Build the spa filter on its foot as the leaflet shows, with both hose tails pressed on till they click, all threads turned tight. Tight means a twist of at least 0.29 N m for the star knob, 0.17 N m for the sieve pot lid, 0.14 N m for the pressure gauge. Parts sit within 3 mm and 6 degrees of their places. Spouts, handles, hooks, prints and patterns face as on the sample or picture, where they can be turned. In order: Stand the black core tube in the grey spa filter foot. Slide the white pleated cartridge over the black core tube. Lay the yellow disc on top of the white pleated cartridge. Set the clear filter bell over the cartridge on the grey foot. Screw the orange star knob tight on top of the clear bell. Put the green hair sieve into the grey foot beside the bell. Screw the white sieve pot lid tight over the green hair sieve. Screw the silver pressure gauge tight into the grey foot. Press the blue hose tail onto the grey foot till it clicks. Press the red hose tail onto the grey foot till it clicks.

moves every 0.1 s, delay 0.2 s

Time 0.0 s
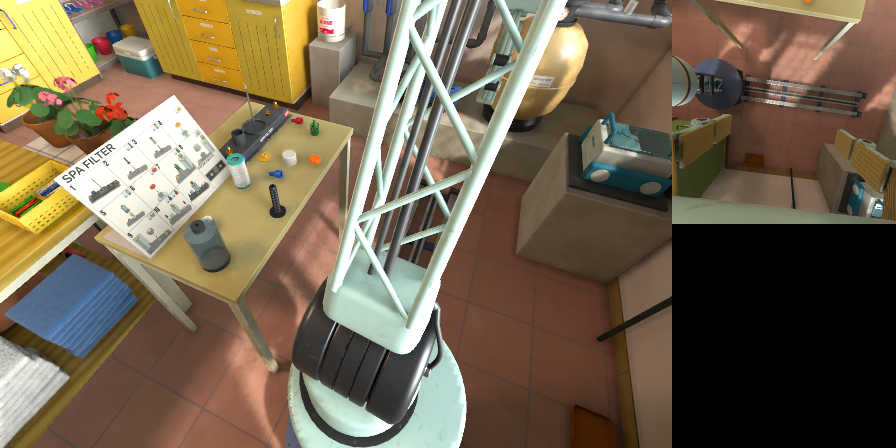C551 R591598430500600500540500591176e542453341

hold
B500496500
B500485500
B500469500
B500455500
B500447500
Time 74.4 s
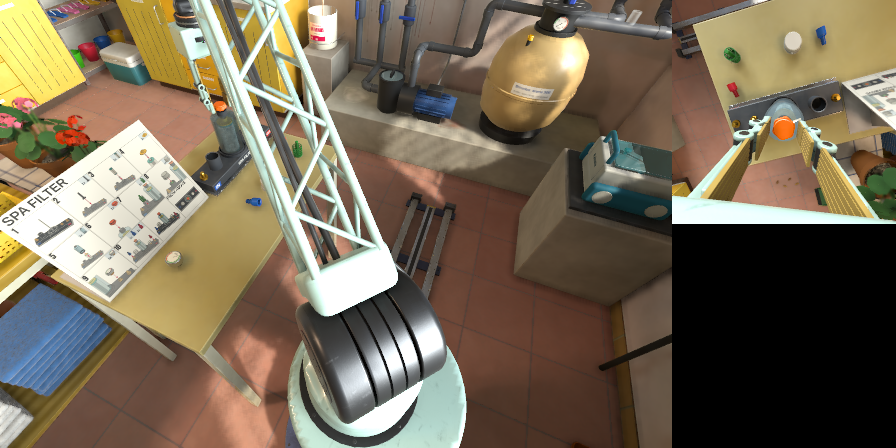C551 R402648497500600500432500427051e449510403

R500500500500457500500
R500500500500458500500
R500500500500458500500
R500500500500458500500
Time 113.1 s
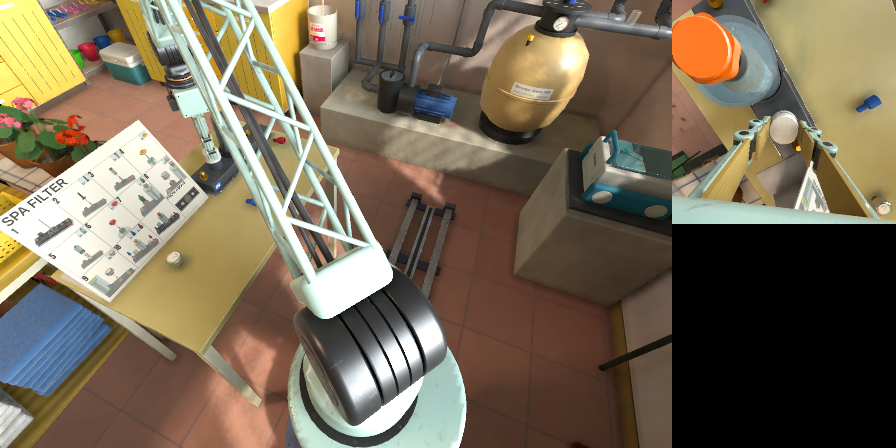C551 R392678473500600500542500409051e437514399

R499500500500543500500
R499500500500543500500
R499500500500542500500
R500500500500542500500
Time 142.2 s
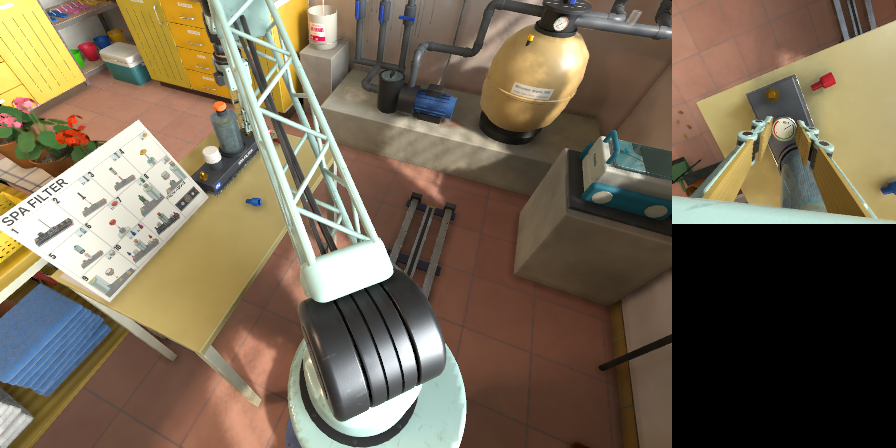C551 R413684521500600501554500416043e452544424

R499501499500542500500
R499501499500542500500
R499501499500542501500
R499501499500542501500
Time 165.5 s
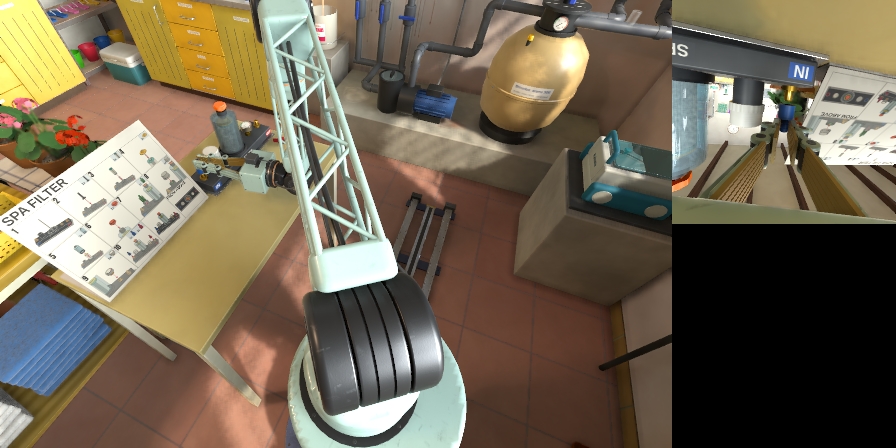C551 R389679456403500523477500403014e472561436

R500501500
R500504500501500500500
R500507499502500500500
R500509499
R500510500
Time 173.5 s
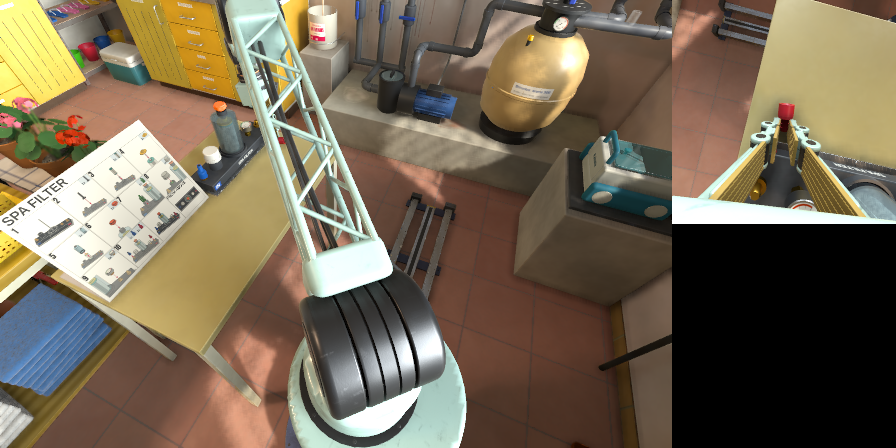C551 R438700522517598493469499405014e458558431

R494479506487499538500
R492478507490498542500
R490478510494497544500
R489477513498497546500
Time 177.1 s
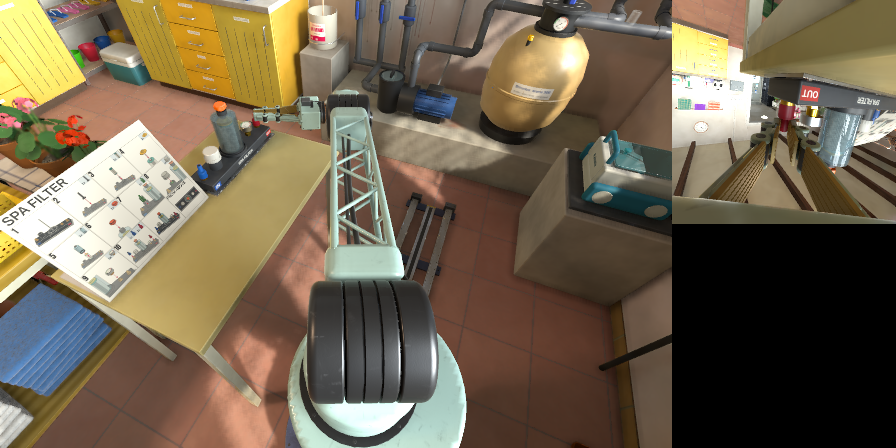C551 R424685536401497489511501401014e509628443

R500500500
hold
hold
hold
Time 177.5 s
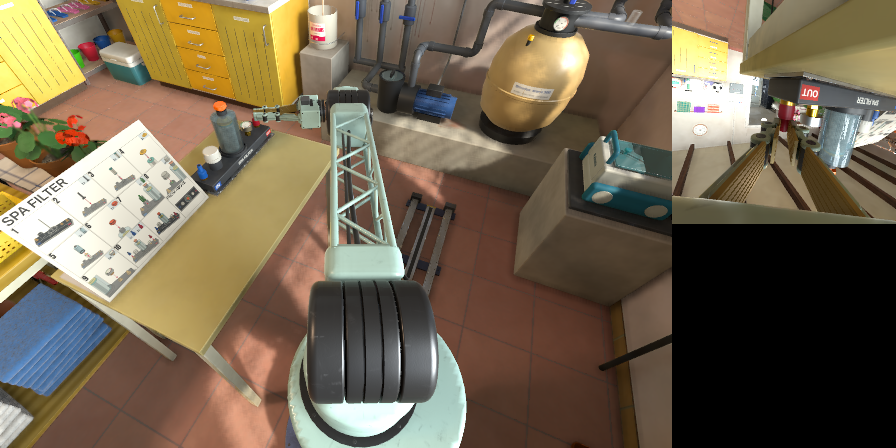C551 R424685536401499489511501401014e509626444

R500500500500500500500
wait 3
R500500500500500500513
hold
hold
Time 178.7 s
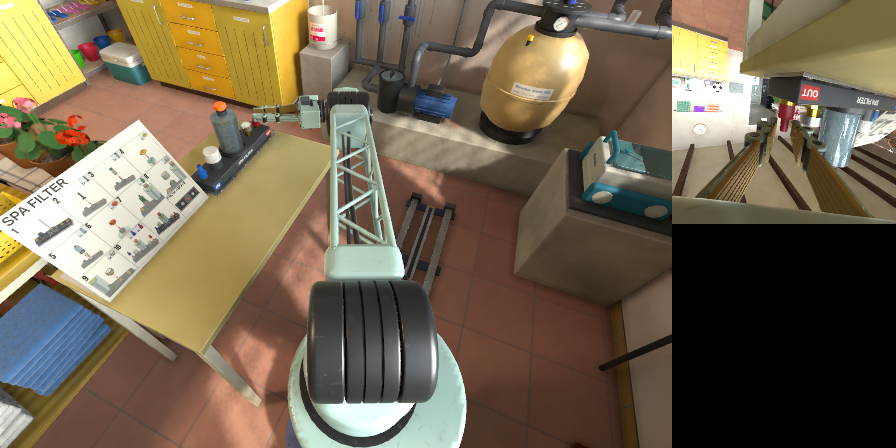C551 R424685536401498489511501401028e509627444

R533490487
R531487477500500500500
R526482468
R522481463
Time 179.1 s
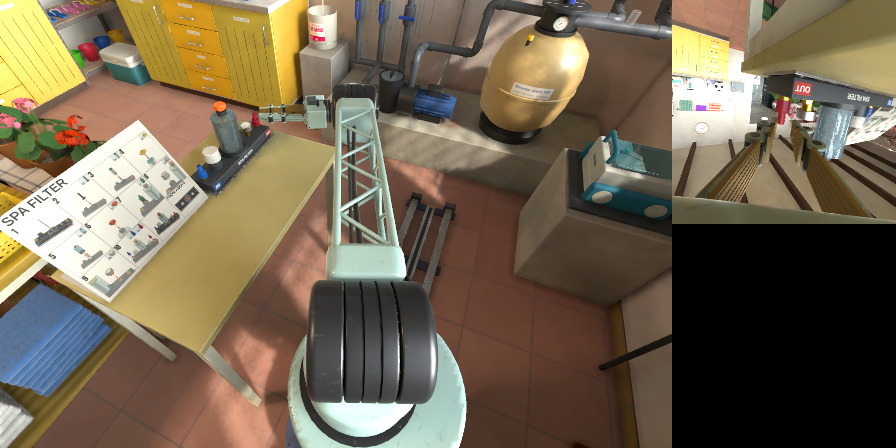C551 R432684534401498490510501401028e514619444

R516481462
R514482464
R510486473
R506490482
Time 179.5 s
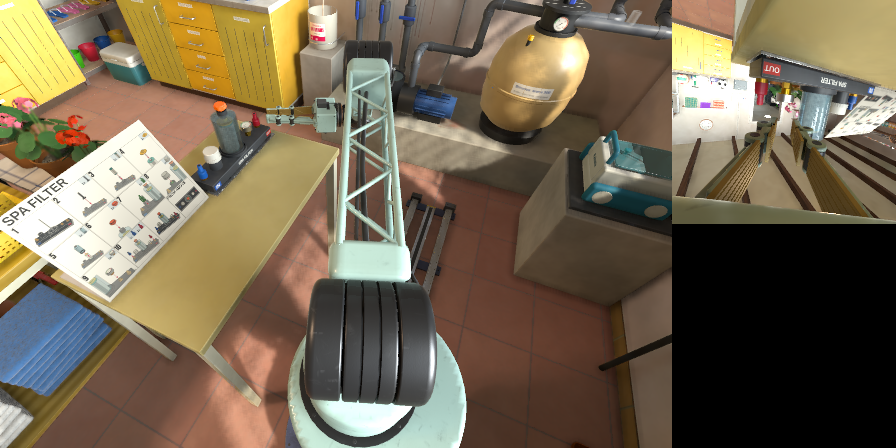C551 R442677520400497493507500400028e520593445

R502496491
hold
R500500499
hold
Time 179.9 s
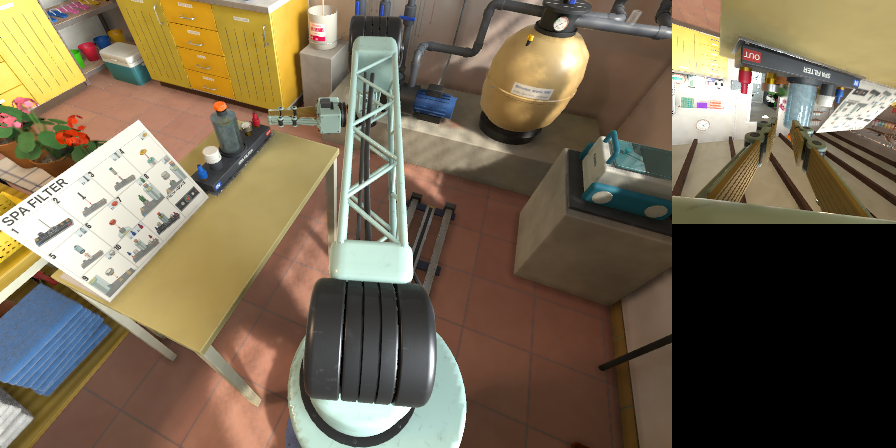C551 R445672512400498491509500400028e523583444

hold
hold
hold
hold
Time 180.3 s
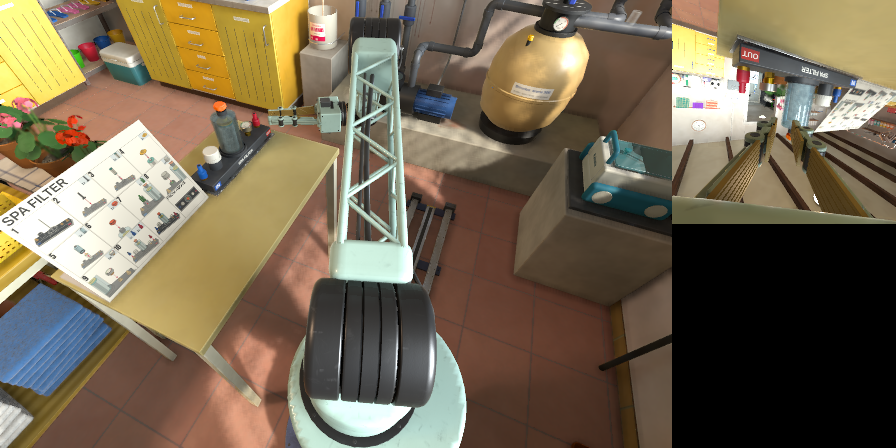C551 R445672511401498489511501401028e522584444

hold
hold
hold
hold
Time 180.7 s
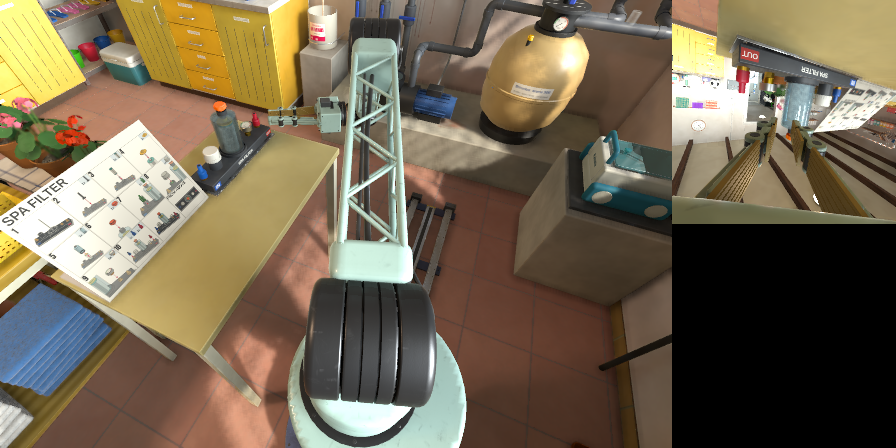C551 R445672511401498489511501401028e522584444

hold
hold
hold
hold
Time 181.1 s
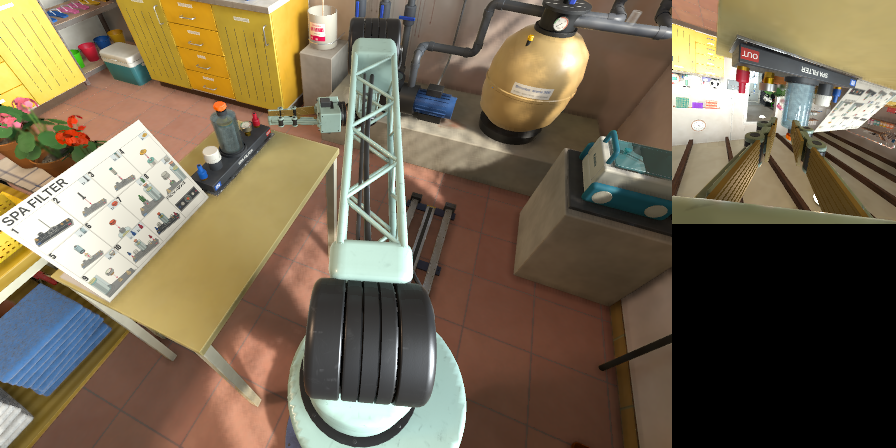C551 R445672511401498489511501401028e522584444

done
